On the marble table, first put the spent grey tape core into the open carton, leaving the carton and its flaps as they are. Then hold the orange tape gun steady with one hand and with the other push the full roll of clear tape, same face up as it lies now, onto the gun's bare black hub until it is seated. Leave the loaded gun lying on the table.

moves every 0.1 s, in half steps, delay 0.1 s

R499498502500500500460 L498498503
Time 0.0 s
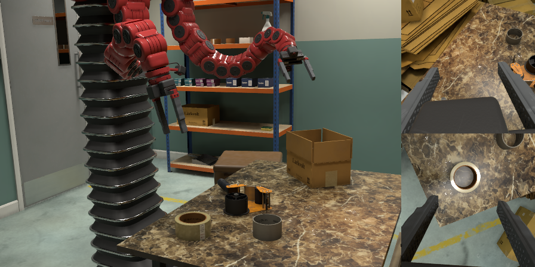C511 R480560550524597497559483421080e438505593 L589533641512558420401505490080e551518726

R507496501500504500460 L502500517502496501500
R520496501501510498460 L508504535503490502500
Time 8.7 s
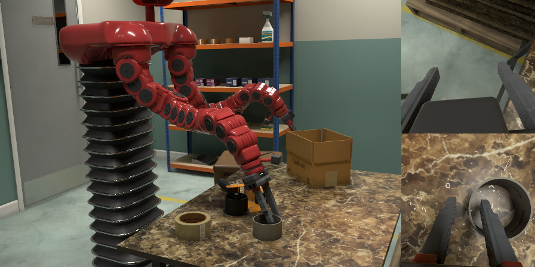C511 R550626547535590474440500420033e498561607 L613611745558582500500500400080e537573772

hold
hold
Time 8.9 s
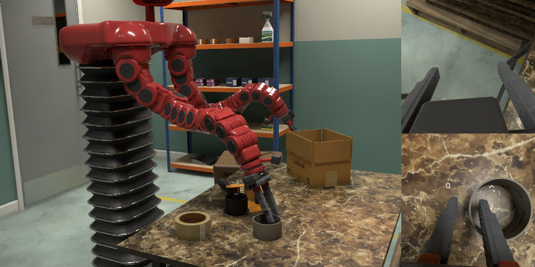C511 R550626547535590474440500420021e498561607 L613611745558582500500500400080e537573772

hold
hold
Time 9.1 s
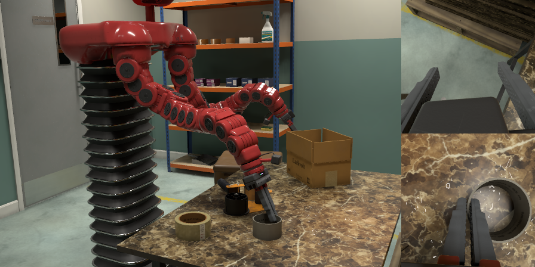C511 R550626547535590474440500420005e498561607 L613611745558582500500500400080e537573772

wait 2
R492478507e501486508
R487456513e495476516
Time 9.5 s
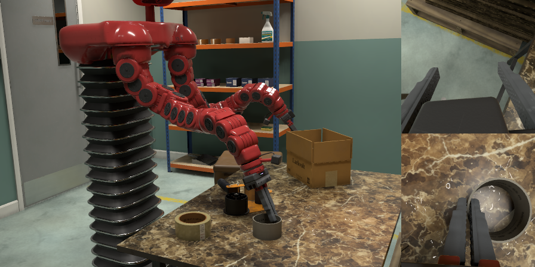C511 R550626547535590474440500420005e498561607 L613611745558582500500500400080e537573772

R489426530498498499500e488472524
R497408546500496500500e473480517
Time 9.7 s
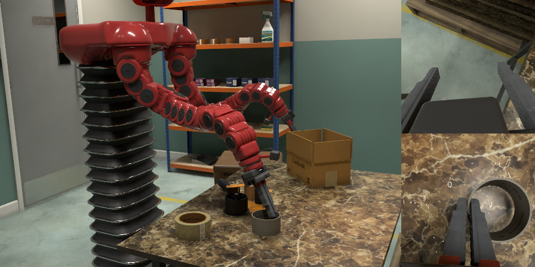C511 R549622549536590474441500420005e497559608 L613611745558582500500500400080e537574772

R515402568500490500500e471492505
R532406582502486501500e477496494
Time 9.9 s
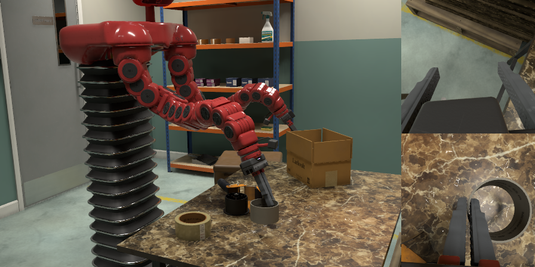C511 R549613552536589473441500419005e495557610 L613611745558582500500500400080e538574772

R544414592503484502500
R548414594504484501500e522462520 L500498500
